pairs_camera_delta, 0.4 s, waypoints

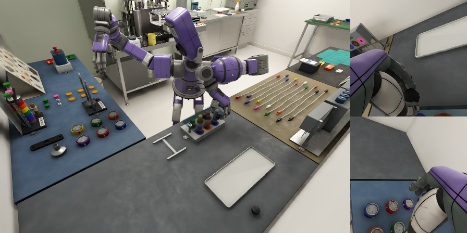R -327 -249 861, -1 77 64, -7 64 -76, 96, tips 15 -12 123, 21 106 124, 4 106 125, -13 107 122. L 215 -6 881, -1 78 63, -89 -29 34, 20, tips 16 -29 124, 24 -65 125, 6 -65 125, -10 -41 57. Base. Camera 672, 1 -77 -64

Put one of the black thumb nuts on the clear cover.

R: position x=+0 y=+0 z=+0 rotation rx=-0.1 ry=+0.0 rz=+0.0 | L: position x=+15 y=-57 z=+58 rotation rx=+1.0 ry=-12.2 rz=-10.2 grip=-14 thumb thumb_x=+1 thumb_y=-17 thumb_z=-5 index index_x=-1 index_y=+8 index_z=-3 middle middle_x=+0 middle_y=+9 middle_z=-4 ring ring_x=+0 ring_y=+0 ring_z=+0 | base forward=+0 left=+0 turn_left=+0.0
